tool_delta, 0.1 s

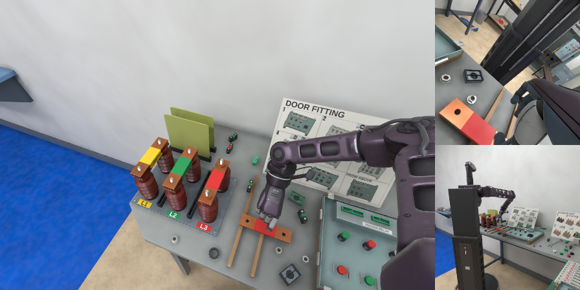R 155 607 250, 0 100 -1, -36 -1 -93, 32, tips 13 9 92, 13 70 92, 5 37 62, -8 33 55, -18 33 50. Base. Head -9 49. Camera 714, 0 75 66, 100 0 0

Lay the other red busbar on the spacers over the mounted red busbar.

R500500536500500500501t500500500i500500500m500500500l500500500 B500500500
